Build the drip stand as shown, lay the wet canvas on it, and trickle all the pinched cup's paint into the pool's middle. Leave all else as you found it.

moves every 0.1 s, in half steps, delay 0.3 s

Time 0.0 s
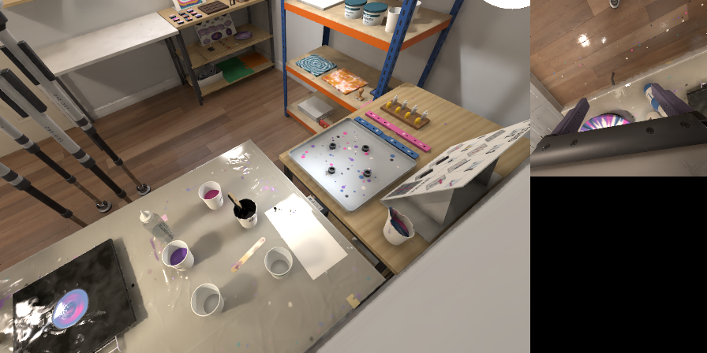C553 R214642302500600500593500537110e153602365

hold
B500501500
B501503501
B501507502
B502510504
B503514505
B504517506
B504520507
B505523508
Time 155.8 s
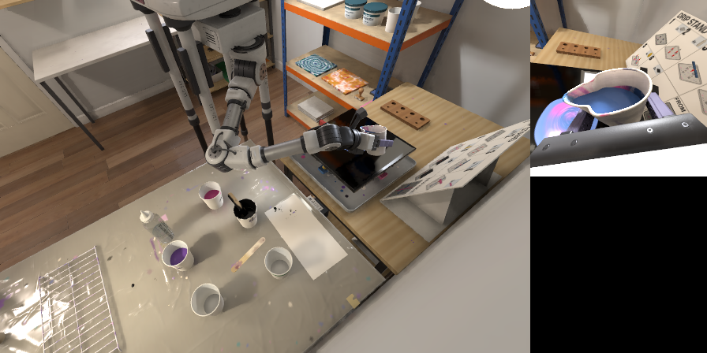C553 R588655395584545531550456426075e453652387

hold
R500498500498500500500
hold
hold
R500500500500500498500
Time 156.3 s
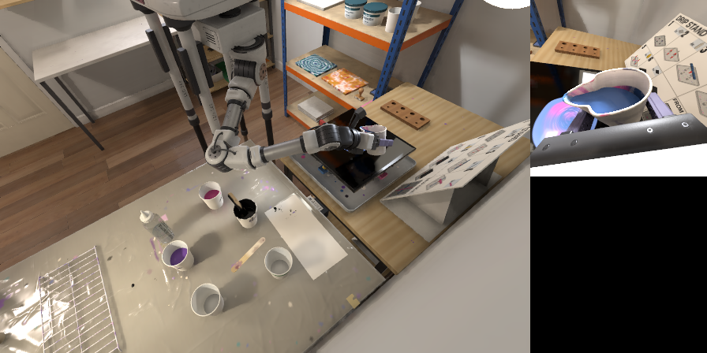C553 R588654395585544530550454426075e452652388

hold
R500498500
R500498500498500500500
hold
R500498500498500498500
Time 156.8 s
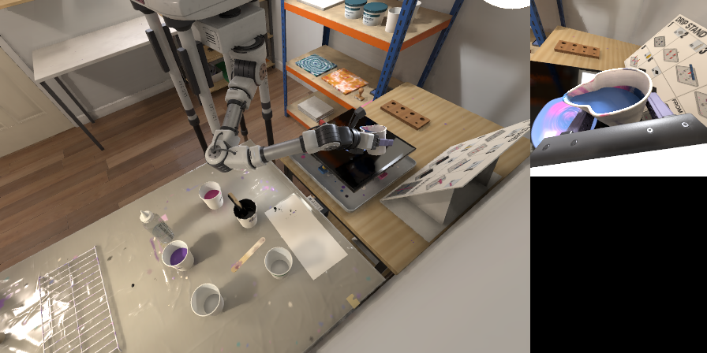C553 R588654395585544530549453427075e452653388

hold
hold
hold
hold
hold
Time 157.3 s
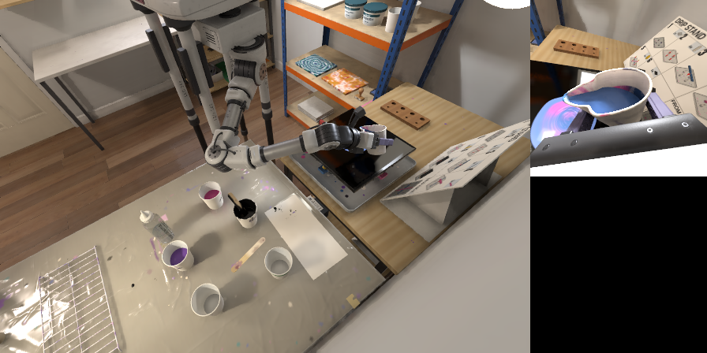C553 R588654395585544529549452427075e452652388

R500500500498500498500
hold
hold
R500498500
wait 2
R498498500498500498500
hold
R500500500
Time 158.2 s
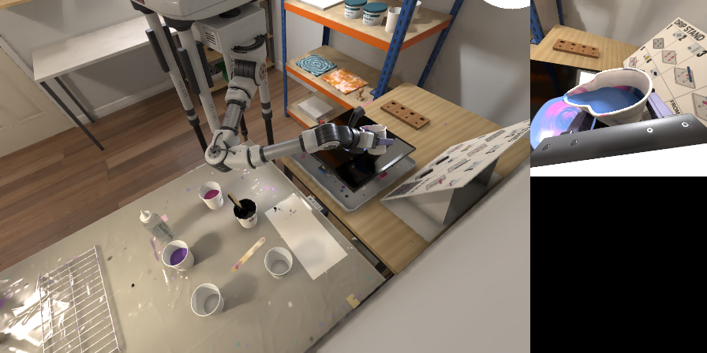C553 R589654395586543528549451428075e452653388

hold
R500500500
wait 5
R500498500498500500500
hold
R500498500498500498500
hold
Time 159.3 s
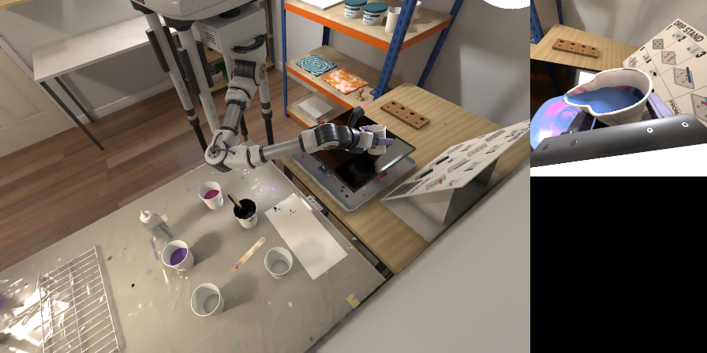C553 R588654395586543528548450428075e452653388

hold
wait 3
R500500500498500498500
hold
hold
hold
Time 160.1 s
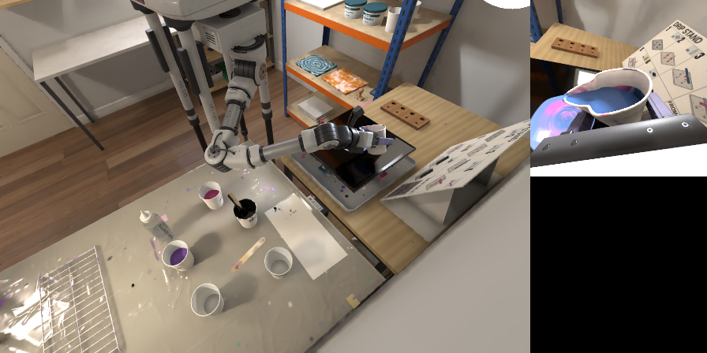C553 R588654395586543527548448429075e451653388

R500498500
hold
R500498500498500498500
hold
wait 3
R500498498498500500500
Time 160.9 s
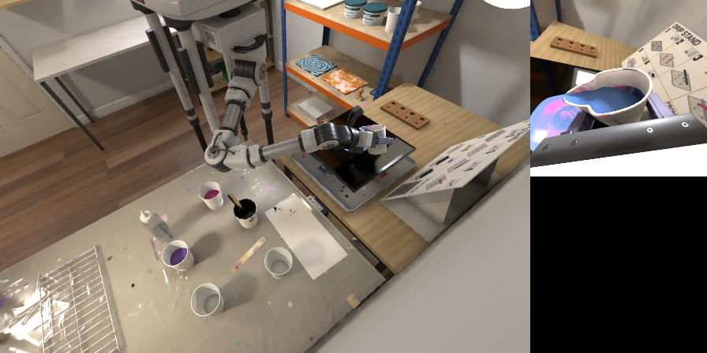C553 R589654395587542527547446430075e451653388

hold
hold
R500500500500500498500
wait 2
R500498500498500500500
hold
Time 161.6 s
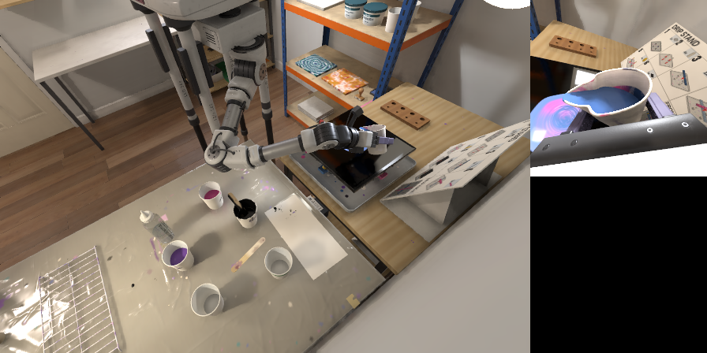C553 R589653395587542526547445431075e451653388

hold
R500500500500500498500
hold
hold
R498498500498500500500
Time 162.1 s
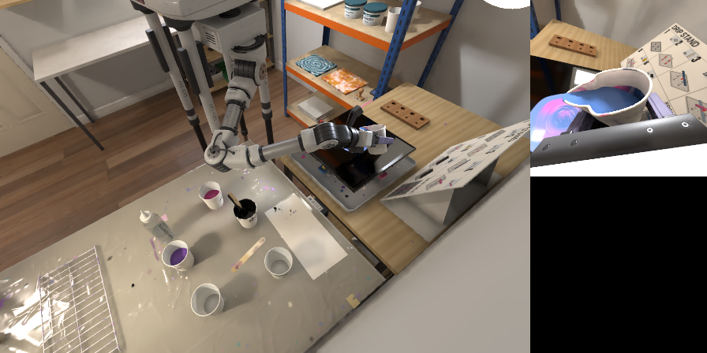C553 R589653395587542526547445431075e451653388

hold
R500498500
R500498500500500498500
hold
R500500500
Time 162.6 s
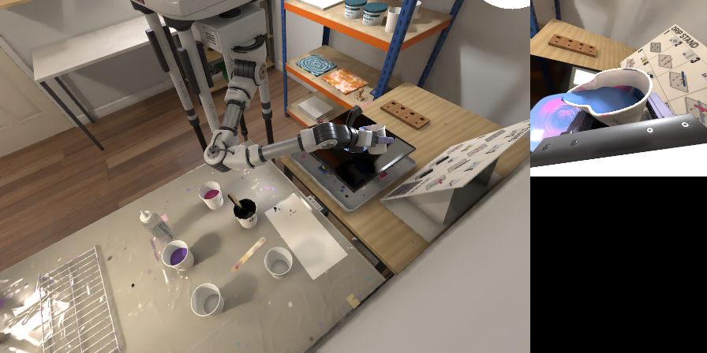C553 R588653395587542525547444432075e451653388

R500500500498500500500
hold
hold
hold
R500498498498500498500
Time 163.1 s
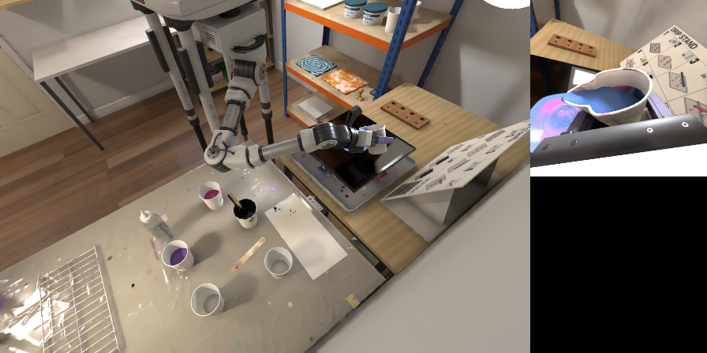C553 R589653395588541525546443432075e451654389

hold
R500500500
hold
hold
R500498500
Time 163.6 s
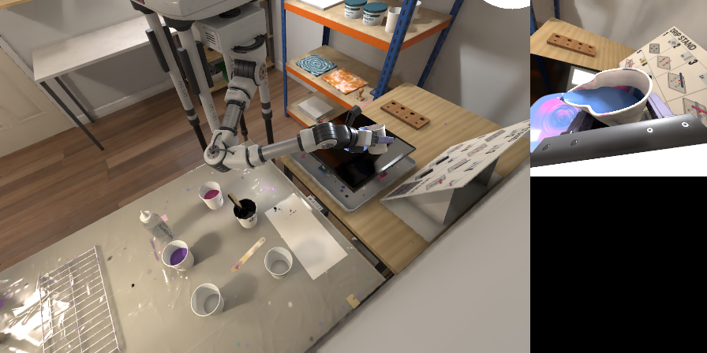C553 R589653395588541525546442433075e451654389

hold
hold
hold
hold
hold
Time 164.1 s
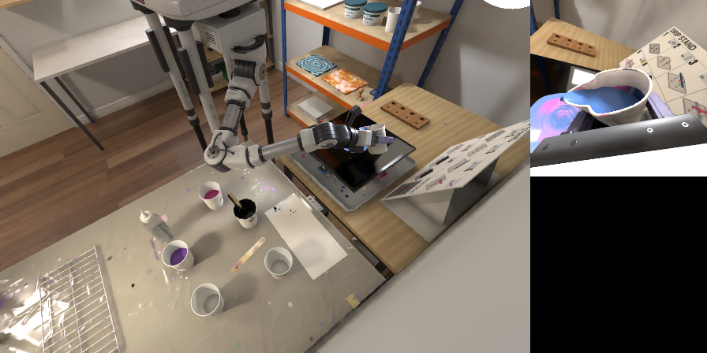C553 R589653395588541525546442433075e451654389

hold
hold
R500500500498500498500
hold
hold
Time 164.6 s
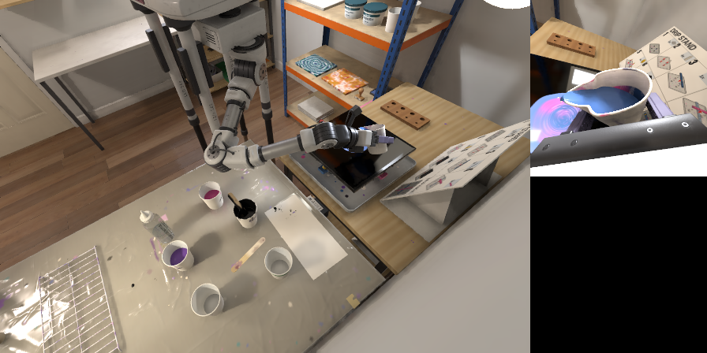C553 R589653395588541525546442433075e451654389

R500498500
hold
hold
R500498500498500498500
hold
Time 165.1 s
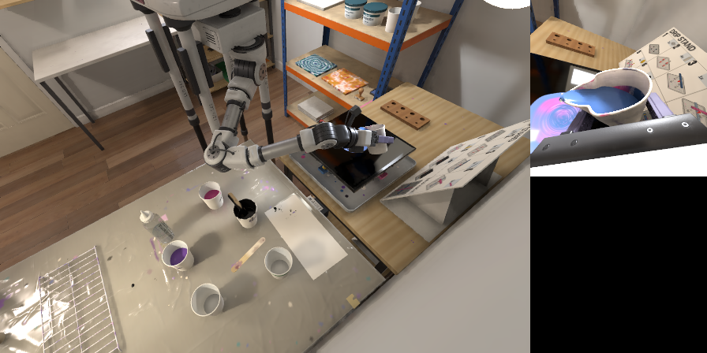C553 R589653395588540524545441434075e450654389

hold
hold
hold
hold
hold
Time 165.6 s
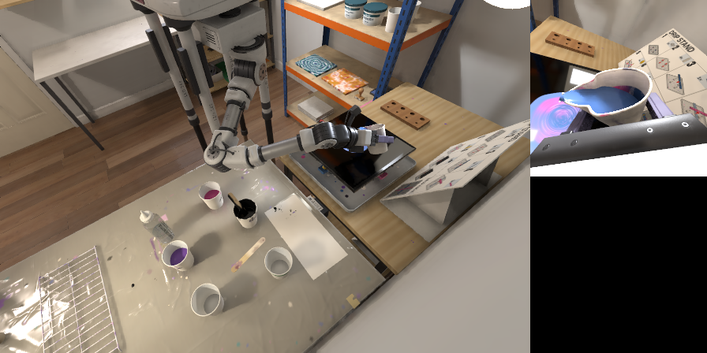C553 R589653395588540524545440434075e450654389

R500498500498500498500
hold
hold
hold
hold
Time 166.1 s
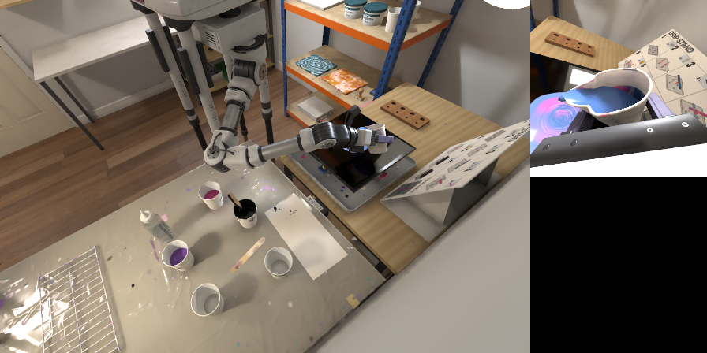C553 R589653395589540524545439435075e450654389

hold
R500500500498500498500
hold
hold
R500498500
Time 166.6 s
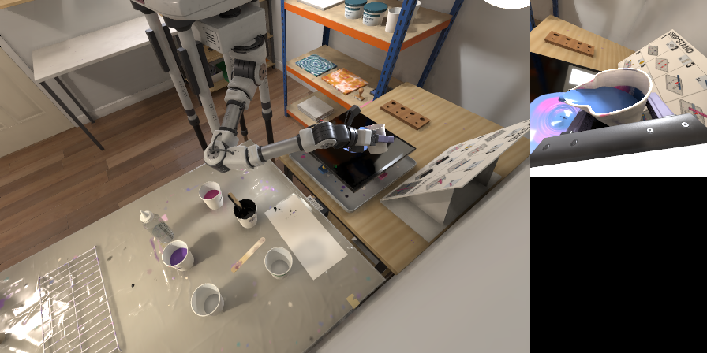C553 R589653395589540523545439435075e450654389

hold
hold
R500500500498500500500
hold
R498498500
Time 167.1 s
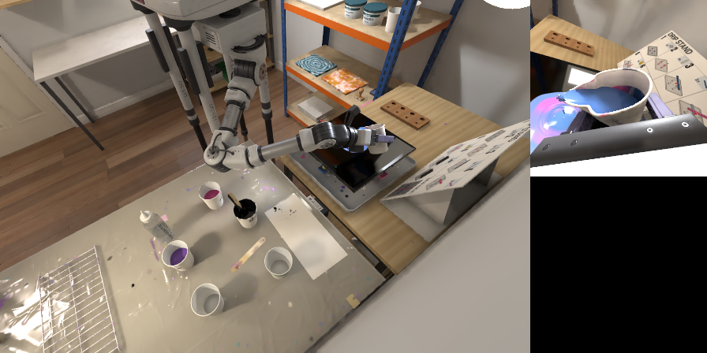C553 R589653395589539523544438435075e450654389

R498498500500500498500
hold
hold
R500498500498500500500
hold
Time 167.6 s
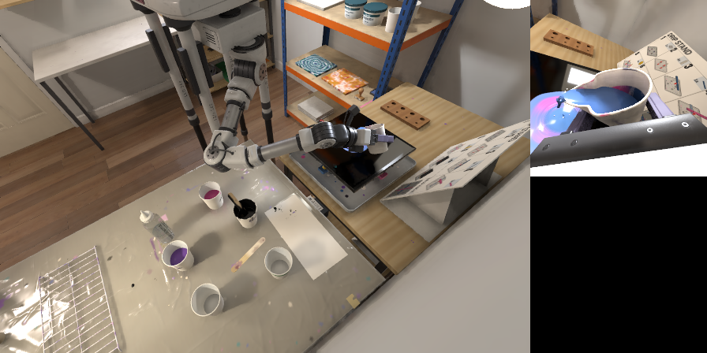C553 R589652395589539523544437436075e450654389

hold
R500500500
R500500500500500498500
hold
hold
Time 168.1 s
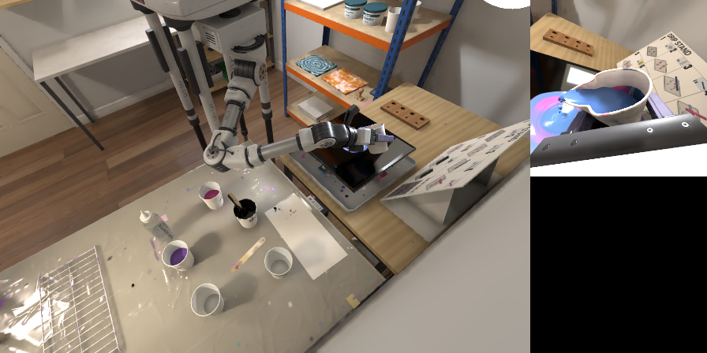C553 R589652395589539522544436436075e450654389

R500498500498500500500
hold
hold
hold
R500500500500500498500
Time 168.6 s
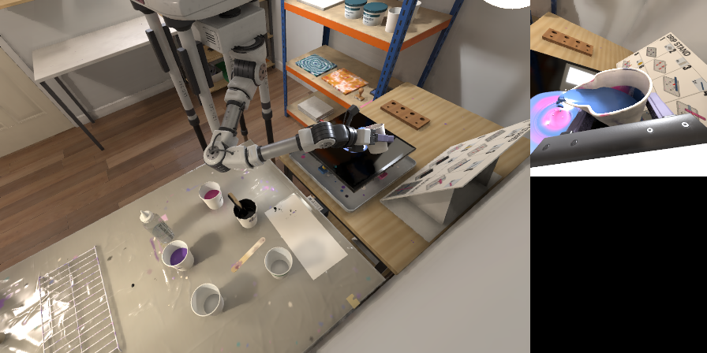C553 R589652395590539522543435437075e450655389

hold
hold
R500498500498500500500
hold
hold
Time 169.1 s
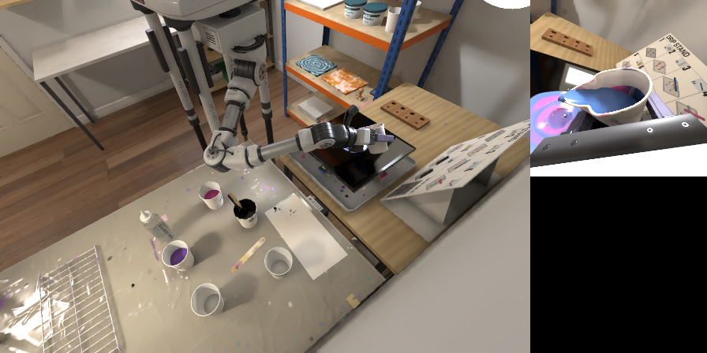C553 R589652395590538522543435437075e450655390

hold
hold
hold
hold
hold
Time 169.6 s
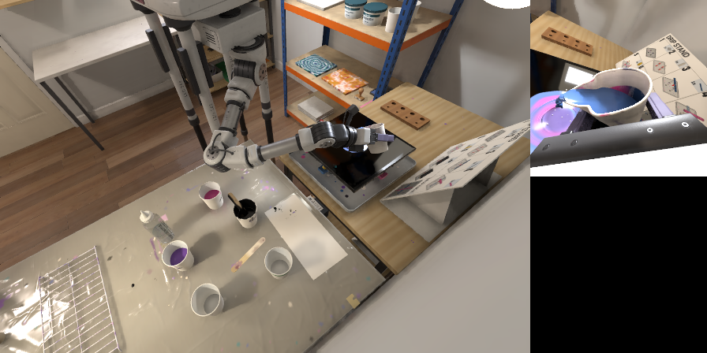C553 R589652395590538522543434438075e450655390

hold
hold
hold
hold
hold
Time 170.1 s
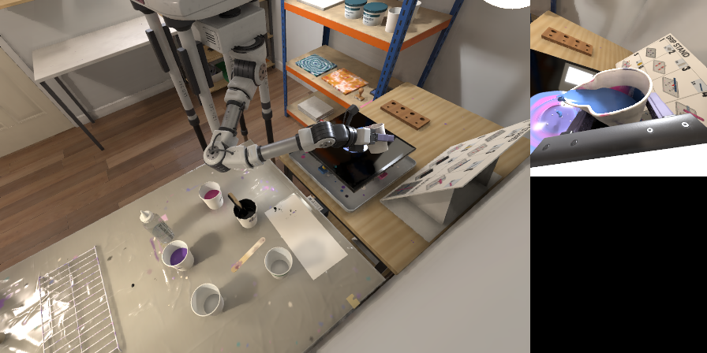C553 R589652395590538522543434438075e450655390

hold
hold
R500500498498500498500
hold
R500498500
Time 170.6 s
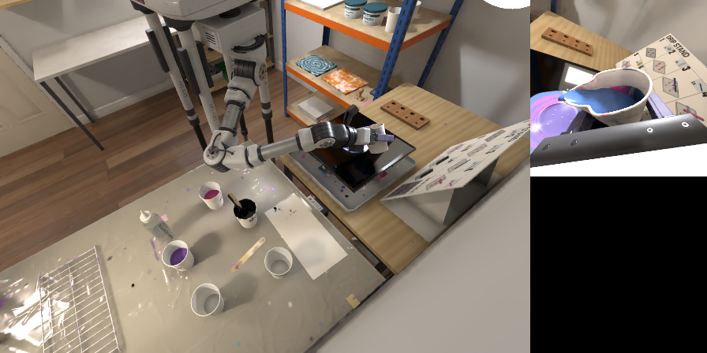C553 R589652395590538522543434438075e450655390

hold
hold
hold
hold
R500500500498500498500
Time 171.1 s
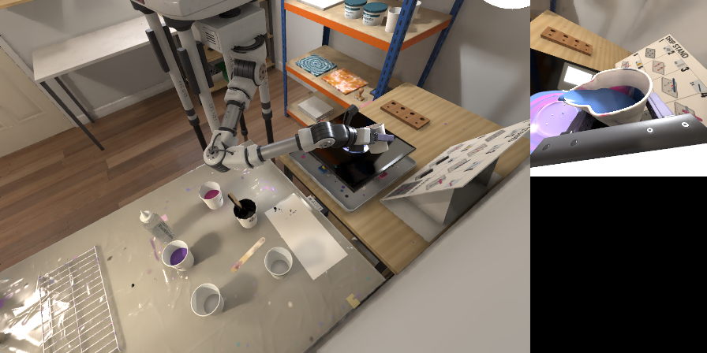C553 R589652395590538521542434438075e450655390

hold
hold
hold
R500498500
hold
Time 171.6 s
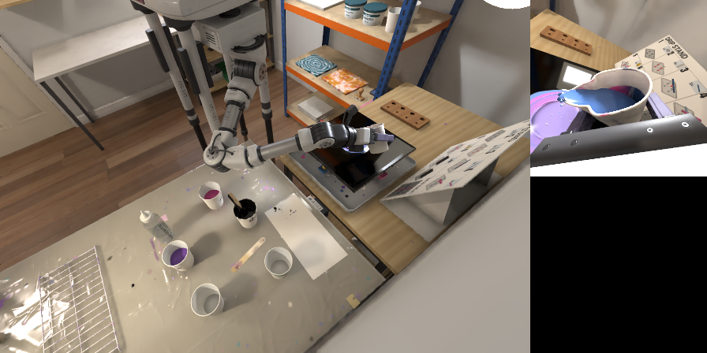C553 R589652395590537521542433439075e449655390

R500498500498500498500
hold
hold
hold
hold
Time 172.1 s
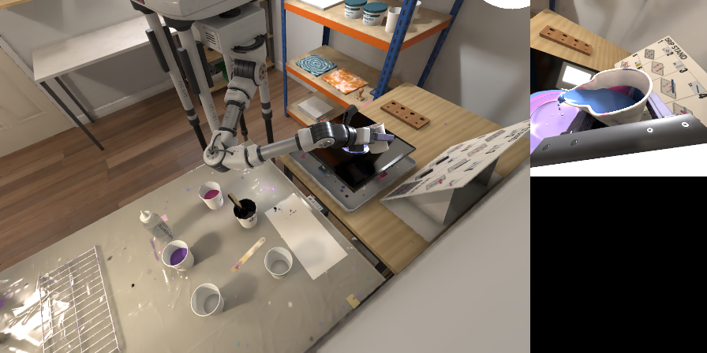C553 R589652395591537521541432440075e449655390

hold
hold
R500500500498500498500
hold
hold
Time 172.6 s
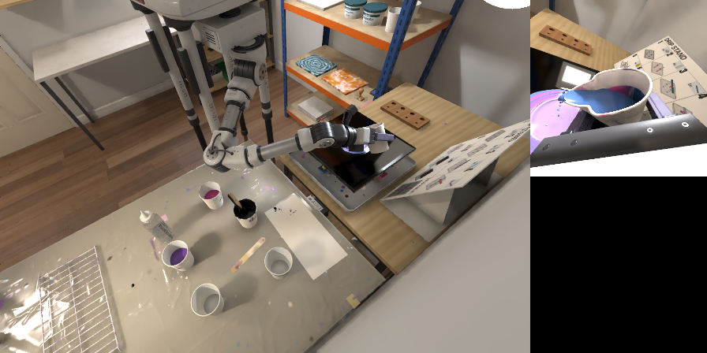C553 R589652395591537520541432440075e449655390

hold
R500498500
hold
R500498500498500500500
hold
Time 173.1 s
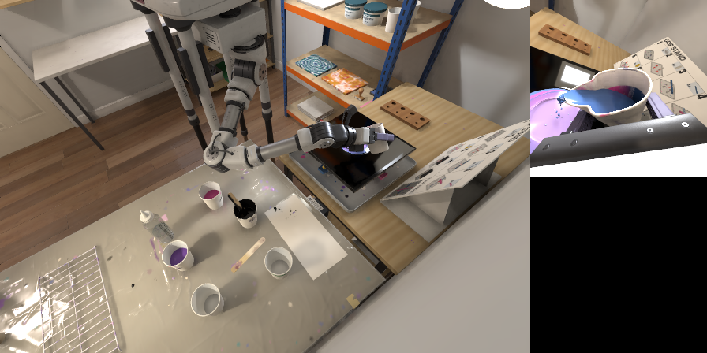C553 R589652395591536520541431440075e449656390

hold
R500500500500500498500
hold
hold
R500498498498500500500
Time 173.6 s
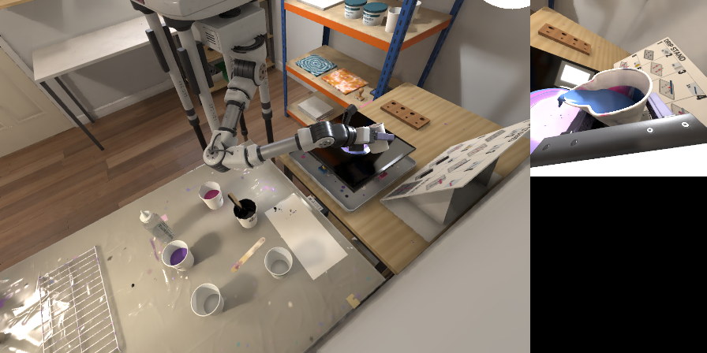C553 R589652395591536520541430441075e449655390

hold
hold
R500500500500500498500
hold
hold
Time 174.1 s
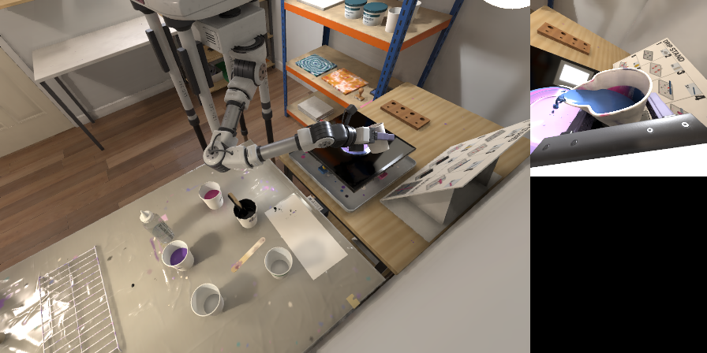C553 R589651394591536520540429442075e449656390

R498498500498500500500
hold
hold
R500500502
R500500502498500498500
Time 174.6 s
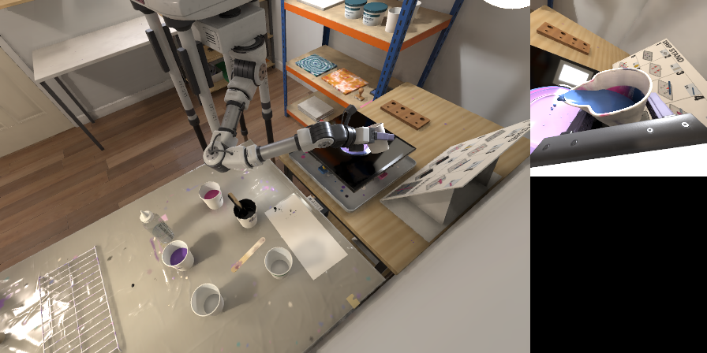C553 R589651394591536519540429442075e449656390

hold
hold
hold
hold
hold
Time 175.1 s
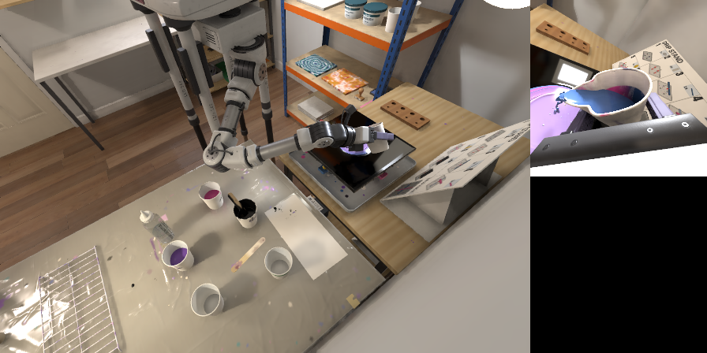C553 R589651394592535519539428443075e449656391

hold
hold
hold
hold
R500498500498500498500
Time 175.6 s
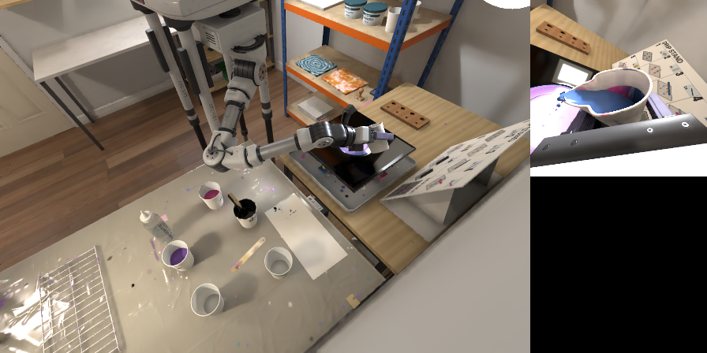C553 R589651395592535519539428443075e449656391

hold
hold
hold
hold
hold
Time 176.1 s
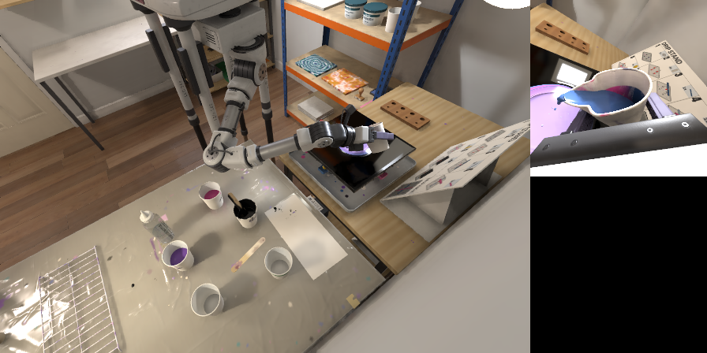C553 R589651395592535518539427444075e449656391

R500500500498500498500
hold
hold
R500498500
hold
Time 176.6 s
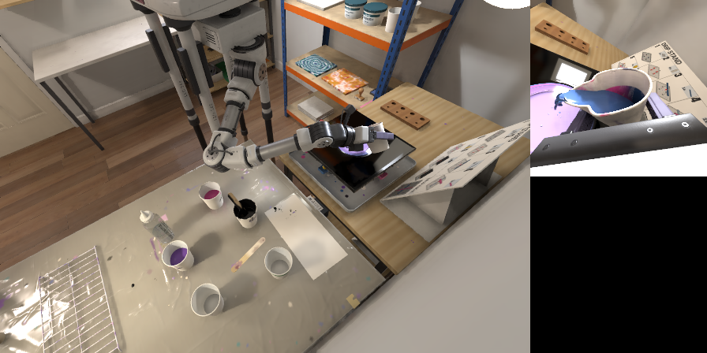C553 R589651395592534518538426444075e449657391

hold
R500500500498500498500
hold
hold
hold
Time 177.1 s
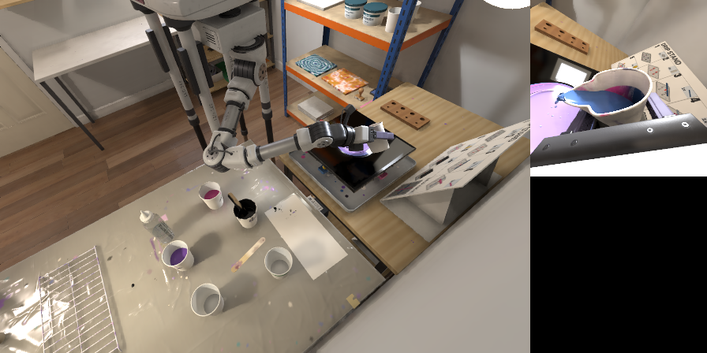C553 R589651395592534518538426445075e448657391

hold
R500498500498500500500
hold
hold
R500500500500500498500
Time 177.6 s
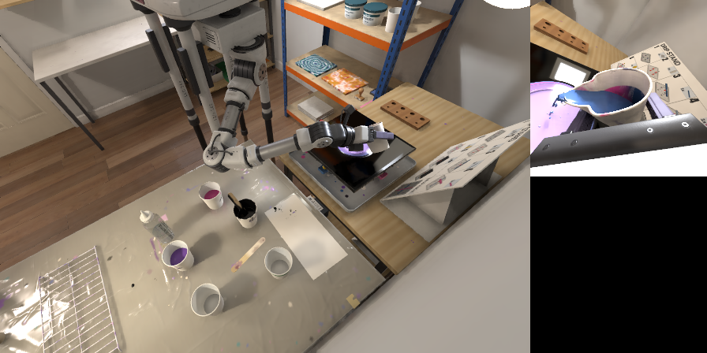C553 R589651395592534518538425445075e448657391

hold
hold
R498498500498500500500
hold
hold
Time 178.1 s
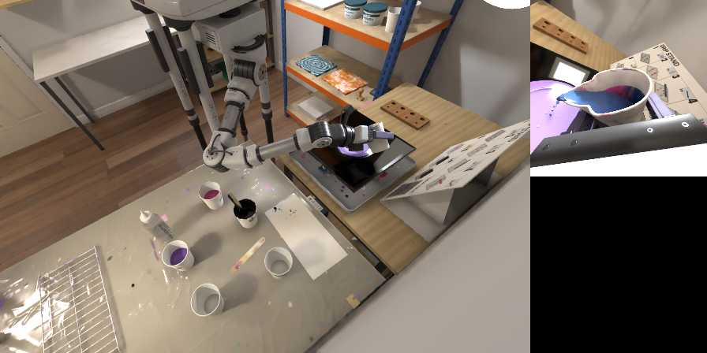C553 R589651394593533517537424446075e448657391

R500500500500500498500
hold
R500500502498500498500
hold
hold
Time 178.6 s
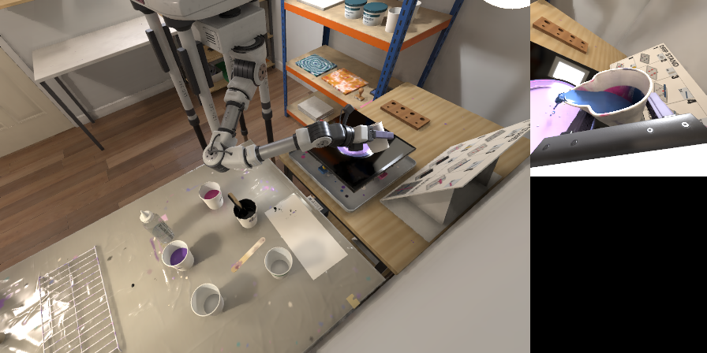C553 R589651395593533517537424447075e448657391

hold
hold
R500498500498500498500
hold
hold
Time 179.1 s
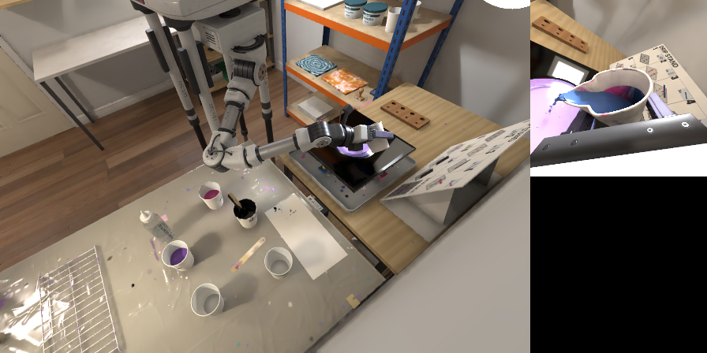C553 R589651395593532517536423447075e448658392

hold
R500500500498500500500
hold
hold
R500498500500500498500
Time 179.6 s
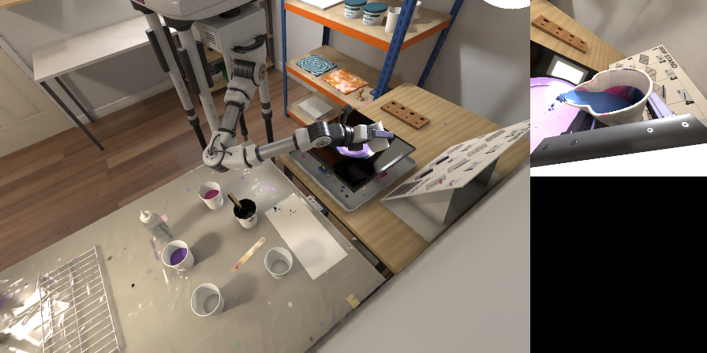C553 R589651395593532516536422448075e448658392

hold
hold
R500500500498500500500
hold
hold
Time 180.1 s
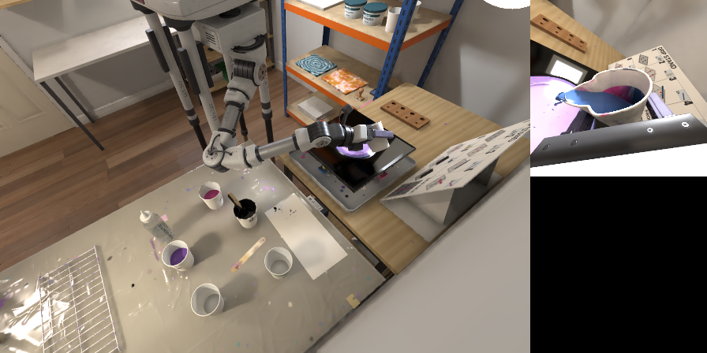C553 R589651395594531516535421449075e448658392

hold
hold
hold
R500498500500500498500
hold
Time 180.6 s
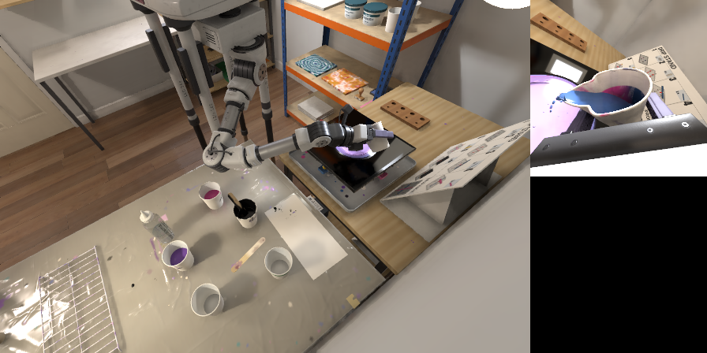C553 R589651395594532516535421450075e448658392

hold
R500500500498500500500
hold
R500500502498500498500
hold
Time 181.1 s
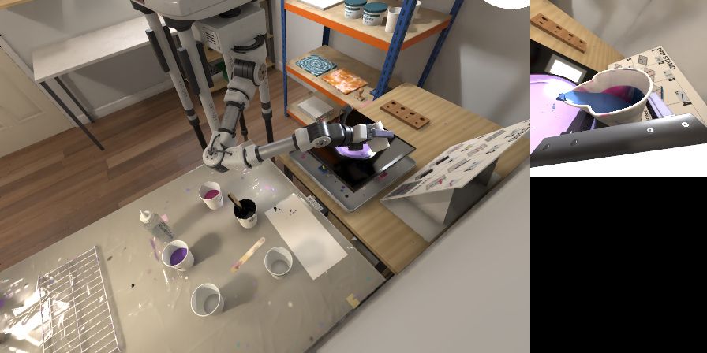C553 R589650395594531516535421450075e448658392

hold
hold
R500500498498500500500
R500500498498500498500
hold
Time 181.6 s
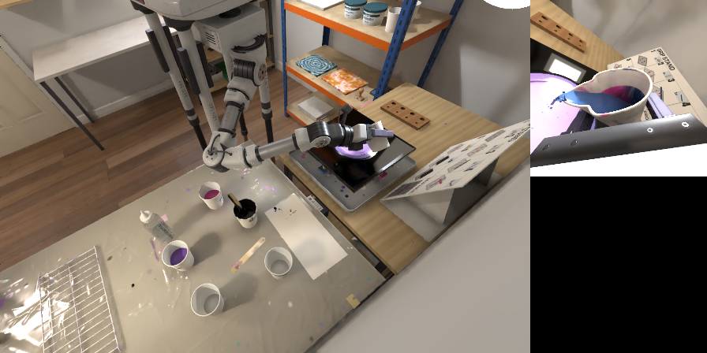C553 R589650395594530515534420451075e447658392

hold
R500498502498500500500
hold
R498500500498500498500
hold
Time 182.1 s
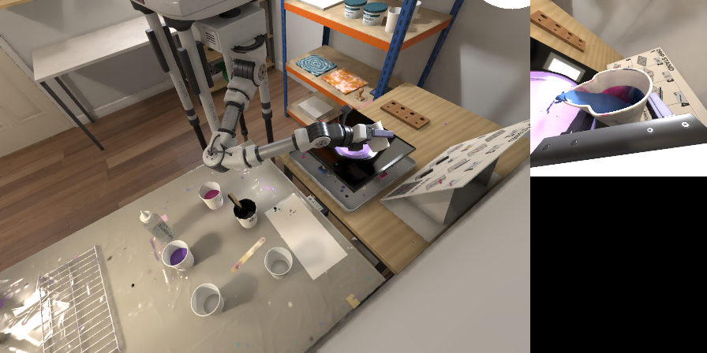C553 R589650395594530515533419452075e447659392

R500500500
hold
R500498500498500498500
hold
R500500500
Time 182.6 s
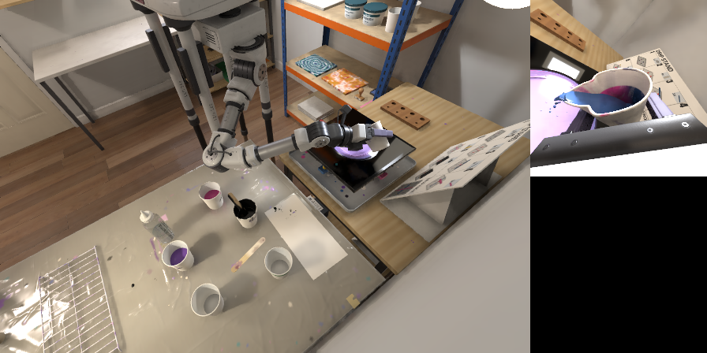C553 R589650395594529515533418453075e447659393

hold
R500500500498500498500
hold
hold
hold
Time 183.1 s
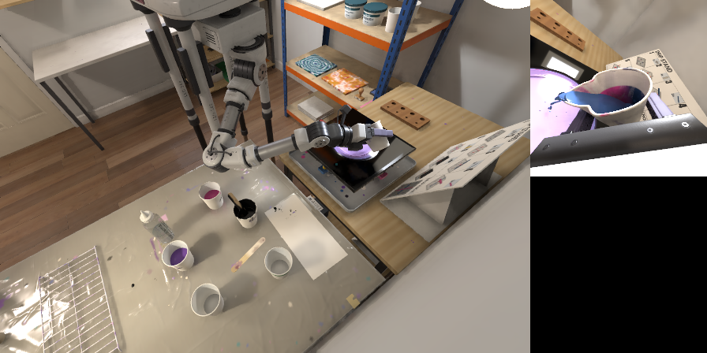C553 R589650395595529514532417454075e447659393

R500500500498500498500
hold
hold
R500500502498500500500
hold
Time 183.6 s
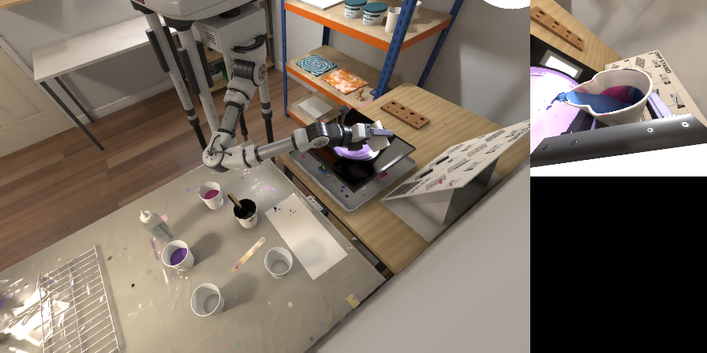C553 R589650395595528514531416456075e447660393

R500500500498500498500
hold
hold
R500498502498500498500
hold
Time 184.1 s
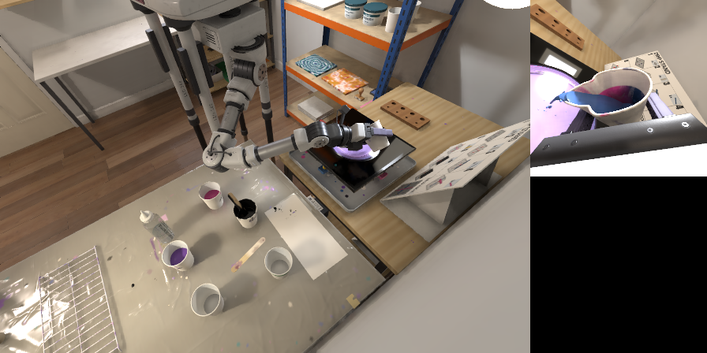C553 R589650395595527513531415457075e447660393

hold
R498500500498500498500
hold
hold
R500498500498500498500
